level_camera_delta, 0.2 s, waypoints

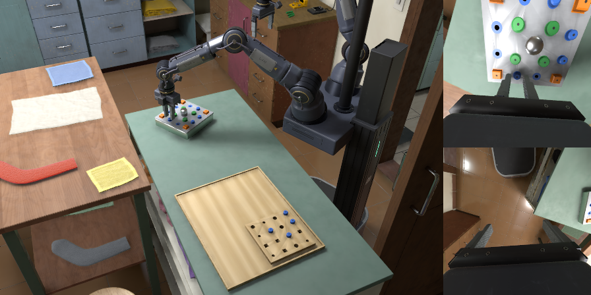R 186 848 1891, 0 100 0, -67 0 -74, 110. L -236 1087 1543, 0 100 0, 80 0 -60, 26. Base. Camera 1157, 0 64 77, 100 1 0

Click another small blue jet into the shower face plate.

R500500500 L500501500500500500500 B500500500
